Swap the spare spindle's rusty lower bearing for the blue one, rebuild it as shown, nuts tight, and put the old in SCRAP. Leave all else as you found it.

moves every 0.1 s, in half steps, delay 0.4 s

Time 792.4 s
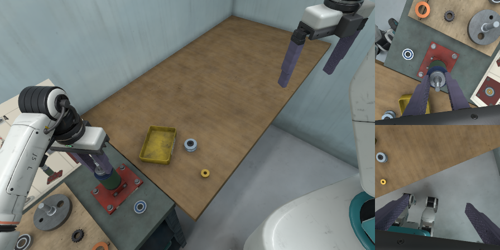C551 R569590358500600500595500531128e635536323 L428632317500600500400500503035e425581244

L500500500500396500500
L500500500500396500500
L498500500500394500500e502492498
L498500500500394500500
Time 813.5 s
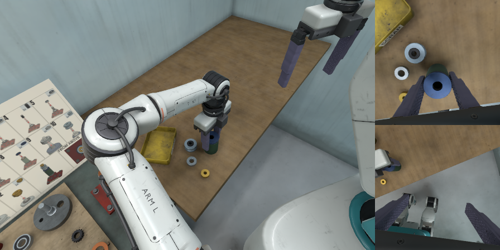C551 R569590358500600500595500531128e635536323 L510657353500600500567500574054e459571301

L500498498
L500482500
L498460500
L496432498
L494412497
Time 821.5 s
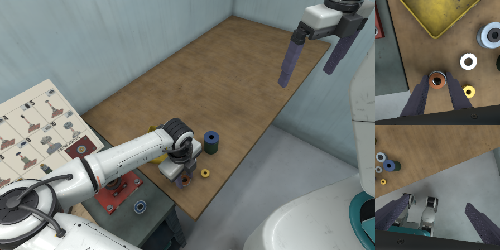C551 R569590358500600500595500531128e635536323 L485666321500600500567500574039e433577272

hold
hold
hold
L500500500500500500519
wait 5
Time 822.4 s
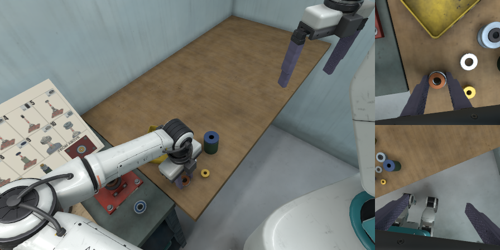C551 R569590358500600500595500531128e635536323 L485666321500600500567500574039e433576272

L500494500
L500478500
L500456500
L496430500
L490412501
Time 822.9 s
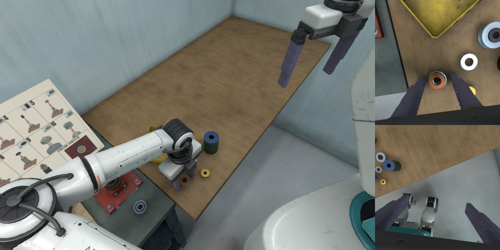C551 R569590358500600500595500531128e635536323 L485666321500600500567500574058e433576272

L482402500e501466470
L472400497498500500488e501468468
L461404496e498476466
L449412497
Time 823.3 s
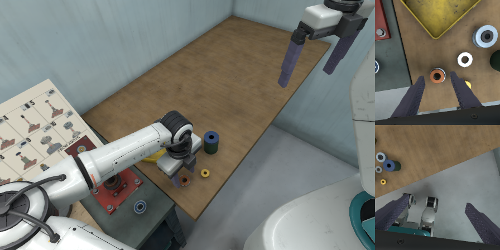C551 R569590358500600500595500531128e635536323 L485653321500600501567500574058e433572267

L435418497
L425428496
L417440495
L409450494e493502471
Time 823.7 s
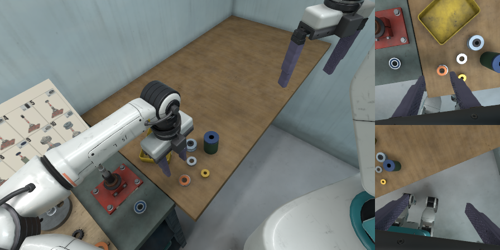C551 R569590358500600500595500531128e635536323 L479634321500600500567500574046e433567261

L401462495e493504473
L401474495e494510479
L409488496e494512485
L419498497e495512488
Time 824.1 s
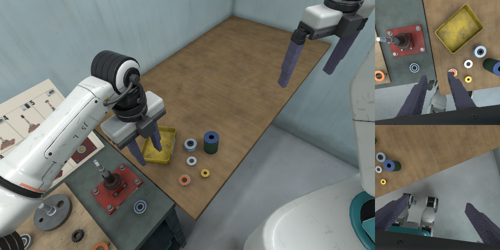C551 R569590358500600500595500531128e635536323 L463617320501600500567499574046e431567254

L429508496e495510490
L441518496
L460528498
L478540500
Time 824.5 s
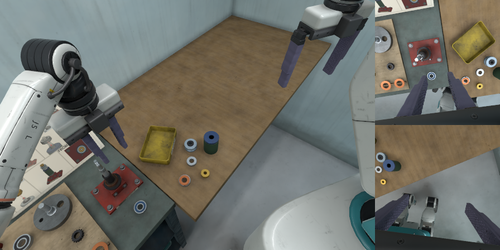C551 R569590358500600500595500531128e635536323 L442611318501600500567499574046e429569249

L492552501
L498566500
L500582500
L500590500
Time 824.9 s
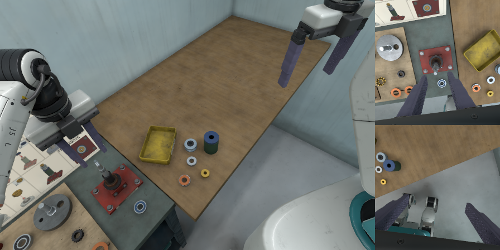C551 R569590358500600500595500531128e635536323 L428616317500600500567500574046e428573246

L500584500
L500568500
L500546500e498510496
L500528500e500502496
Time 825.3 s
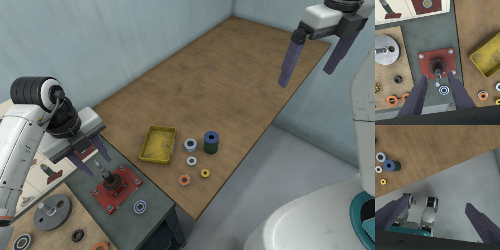C551 R569590358500600500595500531128e635536323 L428629317500600500567500574046e426578244

L500512500
hold
hold
L500500500500500500460
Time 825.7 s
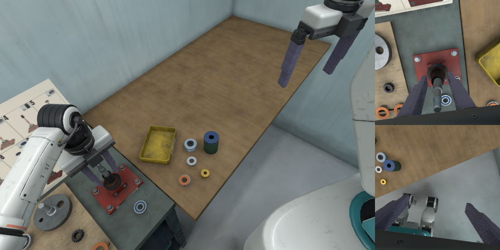C551 R569590358500600500595500531128e635536323 L428645317500600499567500574046e425583243

L500500500500500500460
L500500500500500500460
L500500500500500500460
L500500500500500500490
L500500500500500500490
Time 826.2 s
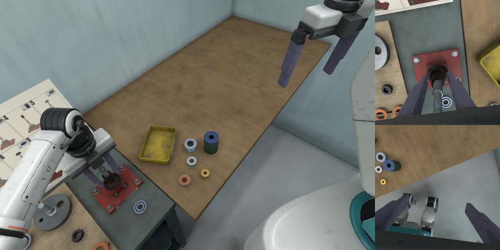C551 R569590358500600500595500531128e635536323 L428646317500600500567500574046e425583242

L500500500500500500490
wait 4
L502482500
L502462500
L502442498
L502426500
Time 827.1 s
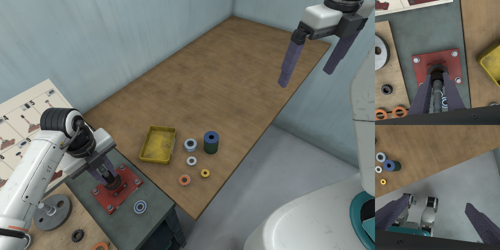C551 R569590358500600500595500531128e635536323 L428646317500600500567500574025e425583242

L502418500
L502418498e509466509
L500422500
L500428500
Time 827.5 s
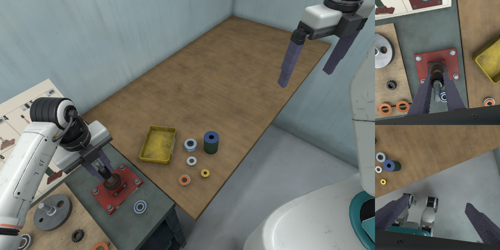C551 R569590358500600500595500531128e635536323 L428637317500600500567500574025e425581243

L502442500
L508456501
L529470505
L549482507
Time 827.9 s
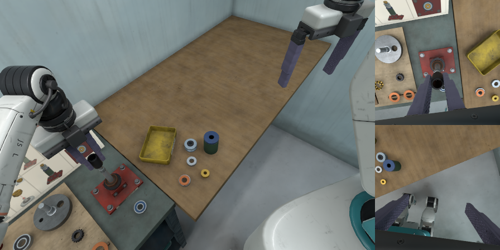C551 R569590358500600500595500531128e635536323 L428617317500600500567500574025e428573246

L561494507
L569506507
L579524508e505490510
L585542509
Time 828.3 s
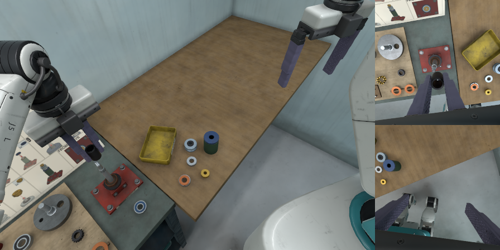C551 R569590358500600500595500531128e635536323 L434610318500600500567500574025e429570248

L581558509
L573572508
L561584505
L549592505e498516516
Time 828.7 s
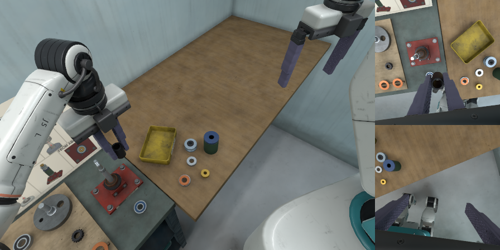C551 R569590358500600500595500531128e635536323 L449613320499600500567501574025e430568250

L537598504e498518516
L526600503e494526515
L516598502e494530515
L508592501e496528515
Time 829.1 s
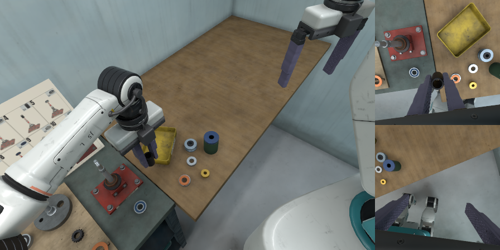C551 R569590358500600500595500531128e635536323 L464630321499600500567501574025e430570255

L504572500e497522510
L502548500
L500530500
L498520500
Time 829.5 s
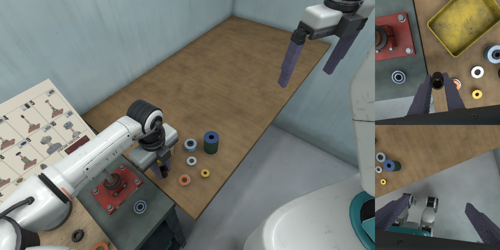C551 R569590358500600500595500531128e635536323 L469652322500600499567501574025e429575259

L500510500
L500504500
L500502500
hold
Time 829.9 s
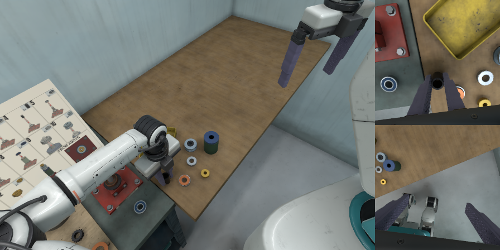C551 R569590358500600500595500531128e635536323 L470663322500600500567500574025e429579261

L500500500
hold
hold
hold
L500500500500500500519
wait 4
L500488500
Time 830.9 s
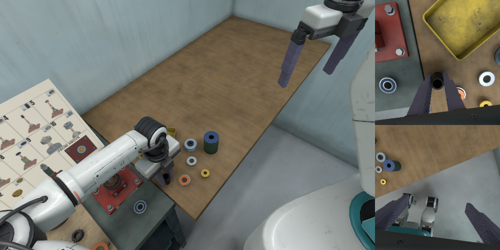C551 R569590358500600500595500531128e635536323 L470663322500600500567500574025e429579261

L500470500
L498446500
L494424501
L488408499
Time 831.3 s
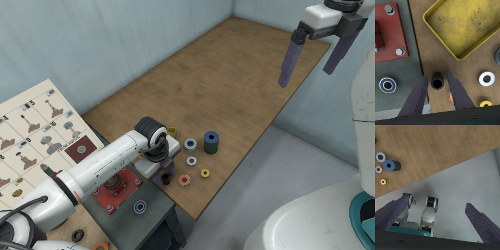C551 R569590358500600500595500531128e635536323 L470663322500600500567500574044e429579261

L481402496500500500516e504470479
L472404497e506468479
L461408496
L449416495
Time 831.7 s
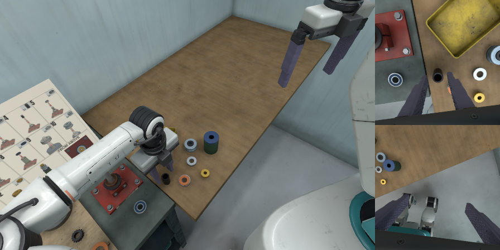C551 R569590358500600500595500531128e635536323 L469652322500600500567500574044e429576259

L437422495
L427434492
L419444491
L419462493
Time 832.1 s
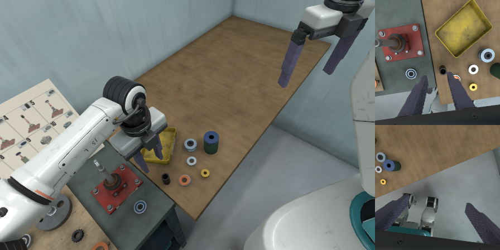C551 R569590358500600500595500531128e635536323 L461628321500600501567499574056e429570253

L425480494e499498488
L431496493
L437506495
L455520497
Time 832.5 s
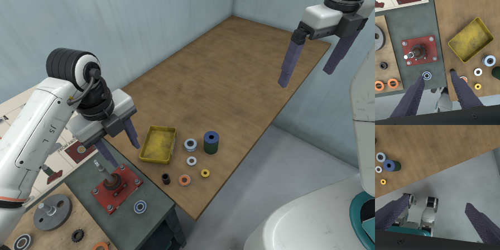C551 R569590358500600500595500531128e635536323 L447615319501600500567499574060e429570250

L474530497
L488544499
L498556500
L500572500
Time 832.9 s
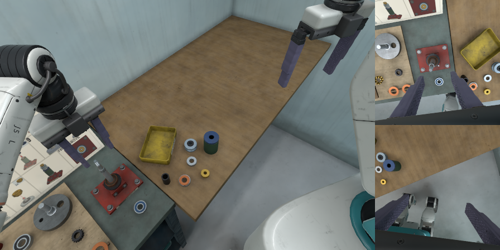C551 R569590358500600500595500531128e635536323 L430613318500600500567499574060e428572247

L500586500
L500590500
L500588500e495522492
L500570500e497514494
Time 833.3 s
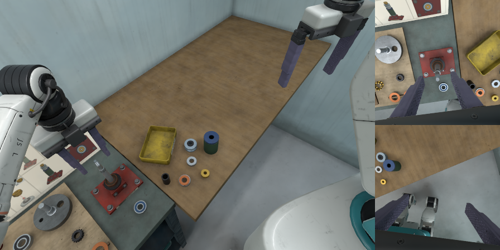C551 R569590358500600500595500531128e635536323 L428624317500600500567500574060e426577244

L500548500e498512498
L500532500e498510500
L500524500e500502498
L502514500e500502500
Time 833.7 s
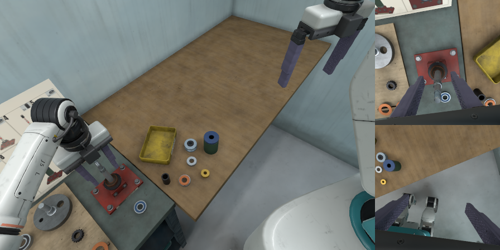C551 R569590358500600500595500531128e635536323 L428644317500600500567501574060e425583243

hold
hold
L500500498500500500460
L500500500500500500460
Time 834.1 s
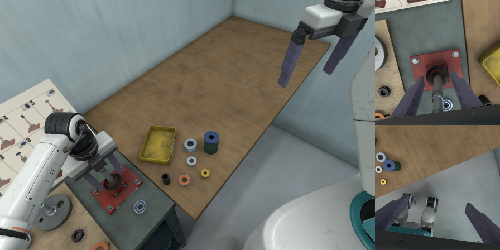C551 R569590358500600500595500531128e635536323 L428650317500600500567500574060e425584242

L500500500500500500460
hold
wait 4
L500500500500500500460
hold
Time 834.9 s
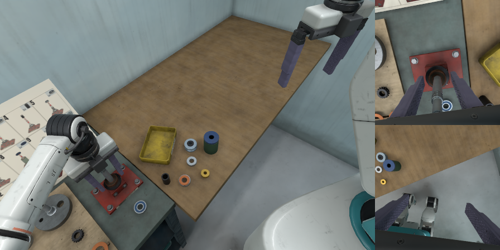C551 R569590358500600500595500531128e635536323 L428651317500600500567500574060e425584242

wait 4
L500482500
L500462500
L502440500
L500424500
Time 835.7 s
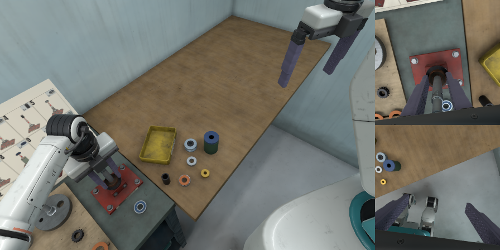C551 R569590358500600500595500531128e635536323 L428651317500600500567500574039e425584242

L500418500
L500420500
L500422500e509466513
L500424500
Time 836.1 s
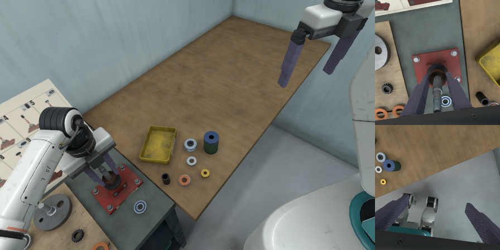C551 R569590358500600500595500531128e635536323 L428643317500600501567500574039e425583242

L502434500
L504448502
L513462513
L527474523
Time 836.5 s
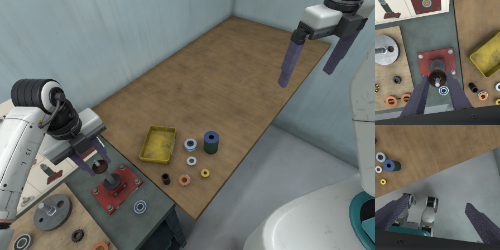C551 R569590358500600500595500531128e635536323 L428625317500600500567500574039e427577244

L540482534
L551488541
L562494550
L571498557e526470554
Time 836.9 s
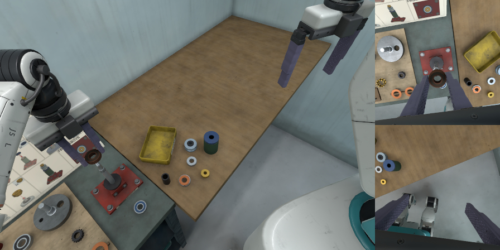C551 R569590358500600500595500531128e635536323 L429613318500600500567500574039e428572248

L577502562e531470559
L582506566e533478565
L582514566e537484566
L582520566
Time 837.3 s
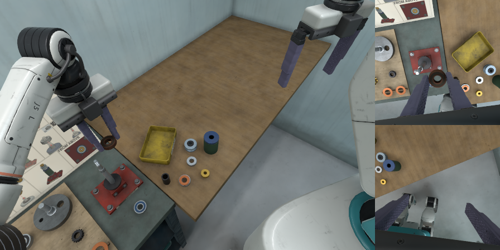C551 R569590358500600500595500531128e635536323 L440610327500600500567500574039e432567257

L579524564
L579528564
L577534562
L575542560
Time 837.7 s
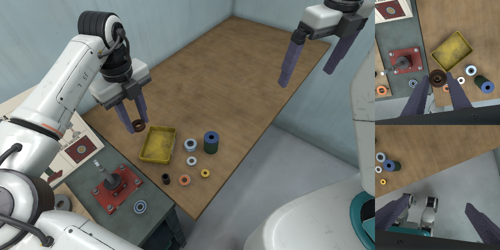C551 R569590358500600500595500531128e635536323 L460612344499600499567501574039e442561275

L571550559e553512559
L569556557
L562566552
L555576546
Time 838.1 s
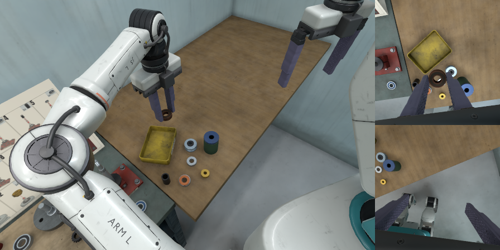C551 R569590358500600500595500531128e635536323 L476618356500600499567501574039e450562287

L544584537
L535590530
L524594521
L513592513
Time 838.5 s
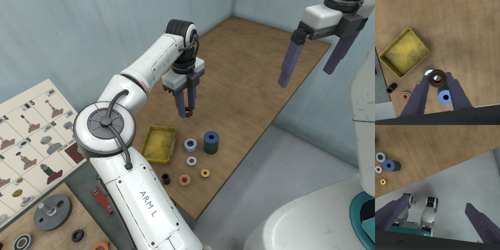C551 R569590358500600500595500531128e635536323 L491631369500600499567501574039e462566300

L504572504e503528510
L500550500
L500532500
L500522500
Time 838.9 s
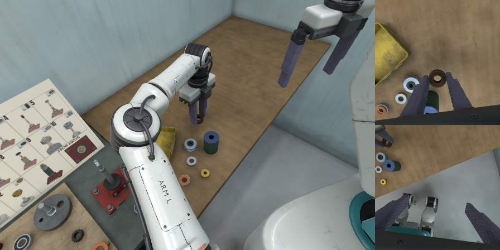C551 R569590358500600500595500531128e635536323 L500651376500600500567500574039e468577308

L500510500
hold
hold
L500502500500500500519
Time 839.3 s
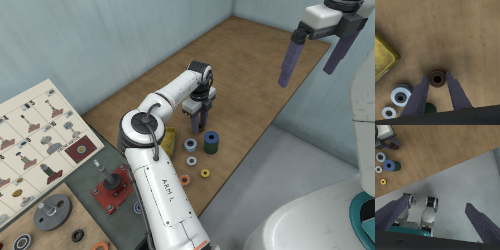C551 R569590358500600500595500531128e635536323 L500664376500600500567500574039e469582310

hold
hold
hold
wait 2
L498496500
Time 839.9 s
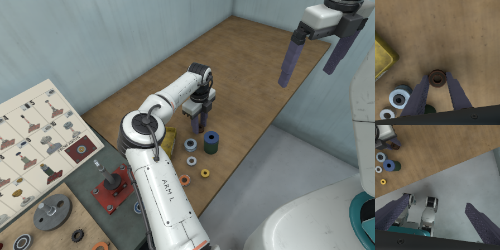C551 R569590358500600500595500531128e635536323 L500665377500600500567500574039e469583310

L498482500
L500466498
L493454489
L483448474
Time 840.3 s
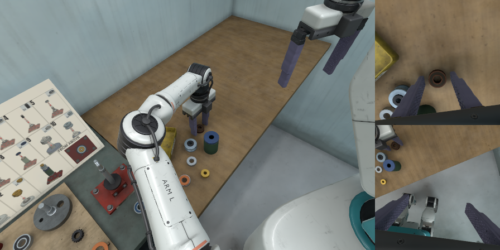C551 R569590358500600500595500531128e635536323 L500665377500600500567500574058e469583310

L467448451
L452456431498500500503
L445466419
L442474414e428474425
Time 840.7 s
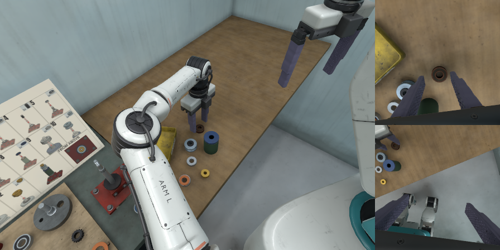C551 R569590358500600500595500531128e635536323 L499657375500600500567500574058e467579308

L442482412e431480421
L442486412e437490418
L440492412e441500416
L440496410e444508411
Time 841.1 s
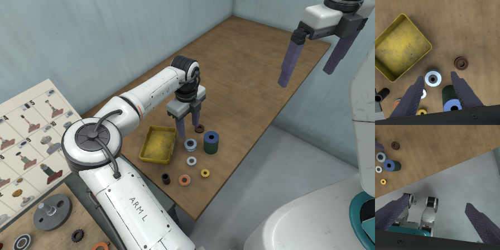C551 R569590358500600500595500531128e635536323 L489648359500600501567500574061e453572296

L440498410e450514407
L440502410e455522404
L440508412e462532406
L440512412e467540401
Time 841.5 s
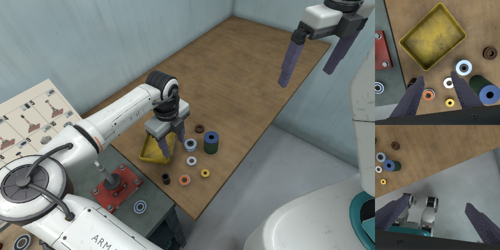C551 R569590358500600500595500531128e635536323 L476645339500600501567500574061e439569278

L442518412e475546400
L445526415
L452534431498500500500
L464538448
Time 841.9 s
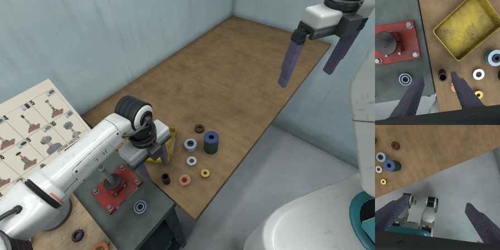C551 R569590358500600500595500531128e635536323 L463646320500600501567499574061e429575256

L479538470
L491532489
L498518496
hold
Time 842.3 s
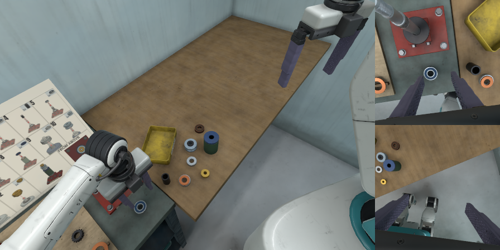C551 R569590358500600500595500531128e635536323 L452652303500600501567499574061e425586234

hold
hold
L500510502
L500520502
